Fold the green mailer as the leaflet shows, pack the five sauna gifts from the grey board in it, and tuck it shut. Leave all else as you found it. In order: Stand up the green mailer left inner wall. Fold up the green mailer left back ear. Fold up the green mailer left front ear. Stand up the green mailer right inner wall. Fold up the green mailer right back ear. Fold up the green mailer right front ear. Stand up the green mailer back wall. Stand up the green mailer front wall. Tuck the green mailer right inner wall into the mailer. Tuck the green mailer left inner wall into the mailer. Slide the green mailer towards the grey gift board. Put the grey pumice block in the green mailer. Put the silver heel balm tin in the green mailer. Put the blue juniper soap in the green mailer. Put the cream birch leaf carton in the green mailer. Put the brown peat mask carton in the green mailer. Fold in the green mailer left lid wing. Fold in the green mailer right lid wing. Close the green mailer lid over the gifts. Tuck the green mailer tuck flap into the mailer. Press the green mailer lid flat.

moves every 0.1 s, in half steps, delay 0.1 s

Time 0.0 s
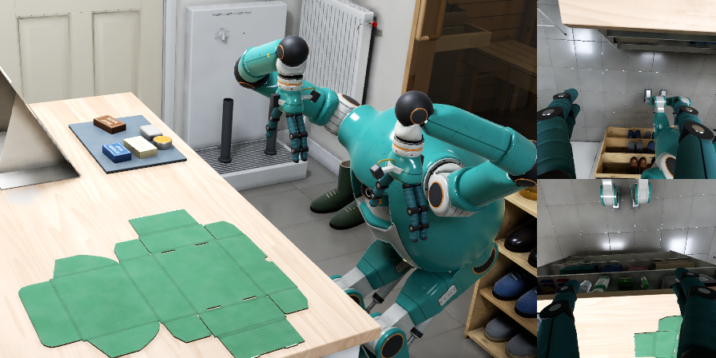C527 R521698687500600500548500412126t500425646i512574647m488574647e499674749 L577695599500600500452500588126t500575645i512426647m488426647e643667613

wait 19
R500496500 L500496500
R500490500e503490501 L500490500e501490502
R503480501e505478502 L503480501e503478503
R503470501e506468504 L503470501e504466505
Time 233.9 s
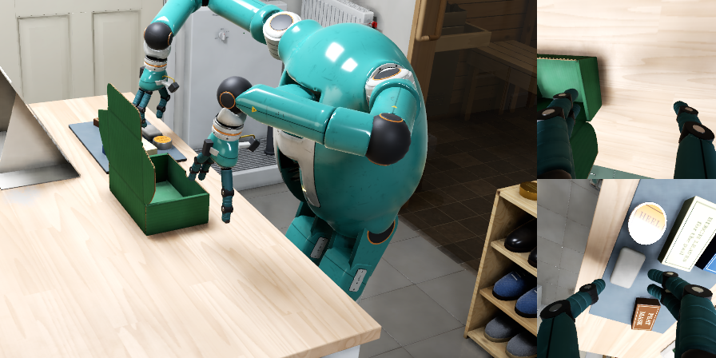C527 R432713751491599506441499419058t500462646i512537646m488537646e462638816 L482694610483598510546517413126t500575645i512426647m488426646e561645579

R499502498500536500500
R498504501500538500500
R500510500500536500500
R499520498500530500500
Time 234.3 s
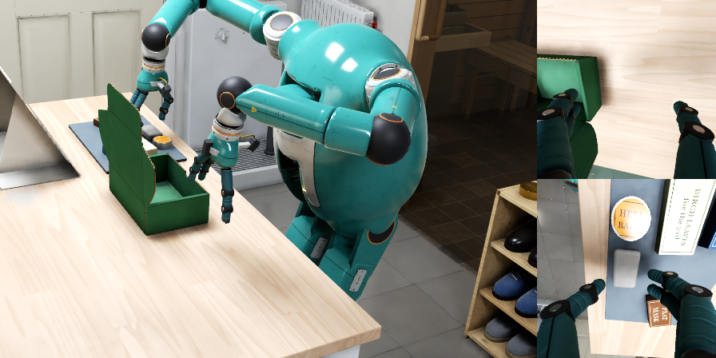C527 R431713751494599509420500439058t500462646i512537646m488537646e460640814 L482694610483598510546517413126t500575645i512426647m488426646e561645579

R499534498500518500500
R500544500
R500532500e494504496
Re499496498
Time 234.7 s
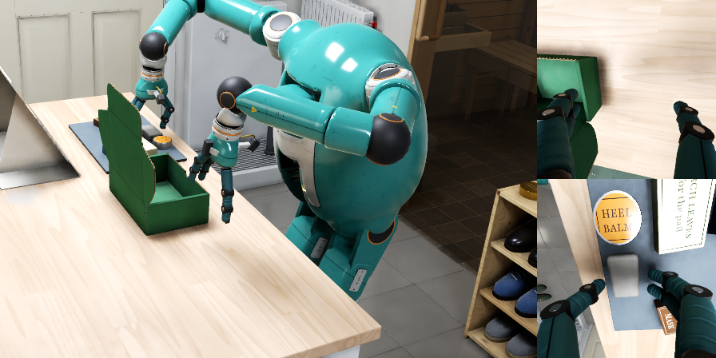C527 R431720751495599510412500452058t500462646i512537646m488537646e458643813 L482694610483598510546517413126t500575645i512426647m488426646e561645579

hold
hold
hold
hold
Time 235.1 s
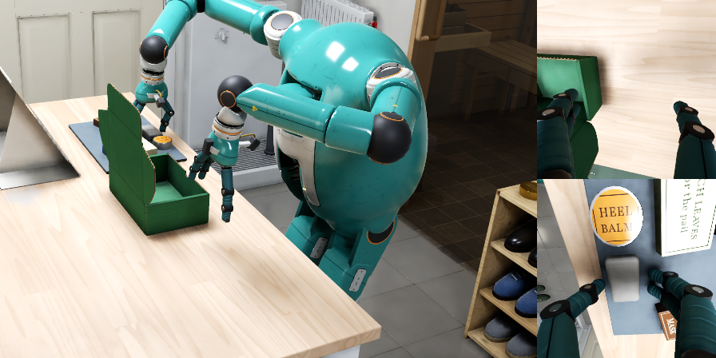C527 R431721751495599509412500452058t500462646i512537646m488537646e458643813 L482694610483598509546517413126t500575645i512426647m488426646e561644579

hold
R500498500
hold
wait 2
R500476500
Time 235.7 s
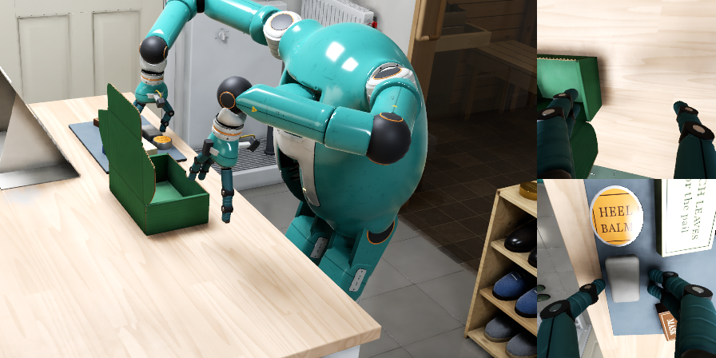C527 R431721751495599509413500452058t500462646i512537646m488537646e458643813 L482694610483598510546517413126t500575645i512426647m488426646e561644579

R501454502500498500500
R501456502500488500500
R500472500500476500500
R499484498500468500500
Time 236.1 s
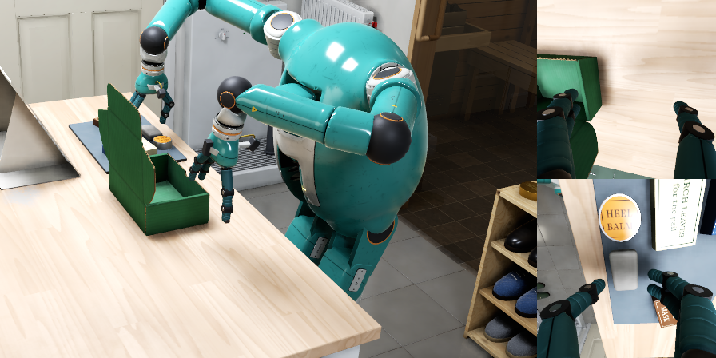C527 R431714751494599509414500448058t500462646i512537646m488537646e460640814 L482694610483598510546517413126t500575645i512426647m488426646e561644579

R502494499500464500500
R502498499500464500500
R500498500500464500500
R500498500500462500500
